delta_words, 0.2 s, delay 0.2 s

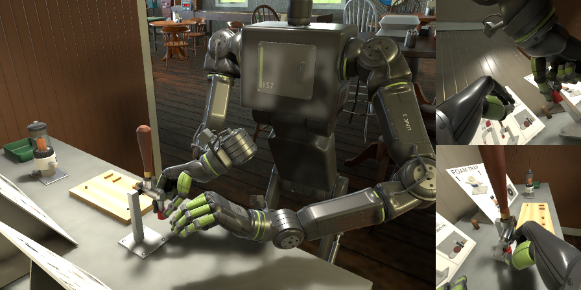R -133 451 638, -43 71 -55, -80 0 61, 5, tips 14 33 123, 15 61 125, 7 45 63, -10 42 56, -22 42 51. L -86 423 548, -93 32 -17, 32 95 6, 0, tips 15 -41 124, 21 -51 125, 4 -50 125, -12 -51 122, -28 -53 109. Base. Camera 1393, -1 42 91, 100 2 0

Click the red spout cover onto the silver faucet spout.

R right 1 up 11 away 1 tipaway 0 close 5t506530487i506469485m500500500r500500500l500500500 L right 0 tipaway 0t501497499i500503499m500500500r500500500l500500500 B500500500
